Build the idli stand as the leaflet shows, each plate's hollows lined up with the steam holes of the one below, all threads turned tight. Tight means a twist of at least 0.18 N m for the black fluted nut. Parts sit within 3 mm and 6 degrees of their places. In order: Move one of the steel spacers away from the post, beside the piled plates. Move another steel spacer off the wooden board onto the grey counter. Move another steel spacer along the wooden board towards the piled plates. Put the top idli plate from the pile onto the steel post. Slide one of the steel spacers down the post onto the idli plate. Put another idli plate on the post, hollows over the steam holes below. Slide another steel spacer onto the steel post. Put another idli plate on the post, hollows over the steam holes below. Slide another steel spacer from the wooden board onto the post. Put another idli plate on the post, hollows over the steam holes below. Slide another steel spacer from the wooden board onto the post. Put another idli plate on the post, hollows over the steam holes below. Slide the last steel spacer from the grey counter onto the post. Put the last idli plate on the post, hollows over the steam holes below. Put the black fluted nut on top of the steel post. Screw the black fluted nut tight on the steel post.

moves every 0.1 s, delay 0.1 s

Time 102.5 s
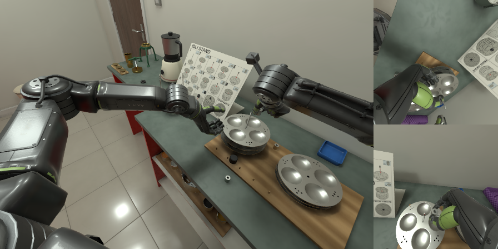C544 R567584357486591538594499535004t515534624i516561625m507545563r489543556l478542551e604550277 L535596360589517542516402507035t515478624i521428625m504428625r488428621l473426609e426551323

R493506512
R496508507
R499509502
R501506499
R501502498
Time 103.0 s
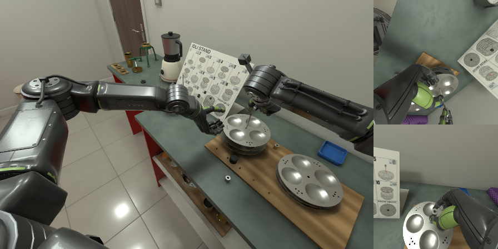C544 R564589362486591538594499535004t515534624i516561625m507545562r489543556l478542551e601553279 L535596360589517542516402507035t515478624i521428625m504428625r488428621l473426609e426551322

hold
hold
R501507498
R501516498e501505500
R500525499
